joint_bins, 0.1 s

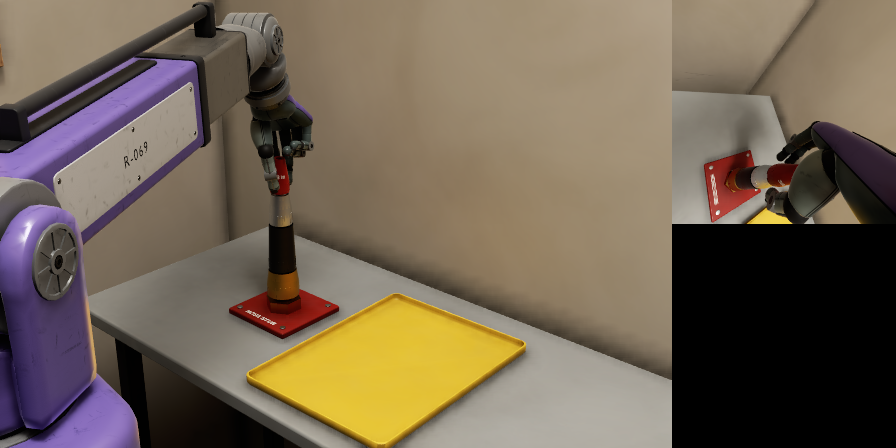R joints -35 93 117 -2 -65 -10, 601 391 1015, -3 -20 -98, 73 67 -16, 37, tips 15 21 122, 23 73 123, 6 73 123, -8 31 74, -18 32 67. Torso joints 700. Base. Camera -109 -681 1483, 56 73 -39, 79 -61 -1

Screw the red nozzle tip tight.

133 128 135 152 117 75 98 128 128 128 128 128 128 128 128 128 128 128 129 128 128 128 128 128 128 128
